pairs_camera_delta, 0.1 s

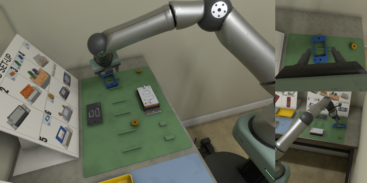R -132 -88 765, -3 29 96, 91 -39 15, 67. Camera 498, -6 -74 -67

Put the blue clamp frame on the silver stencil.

position x=-1 y=+1 z=+2 rotation rx=+0.0 ry=+0.0 rz=+0.2
